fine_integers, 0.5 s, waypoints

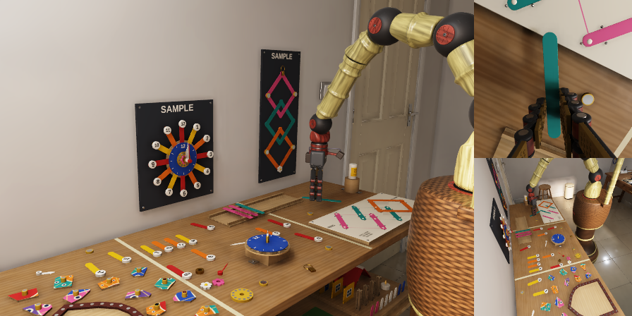R 649 -72 60, 1 0 -100, -55 83 0, 18. Base. Camera -344 1097 527, 77 -60 -21, -62 -79 1
64869,-7239,6027,-9022,29991,-30,1821,0,0,0

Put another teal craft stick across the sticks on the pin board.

56059,-18544,5816,-12862,28683,-97,1551,17,3,1
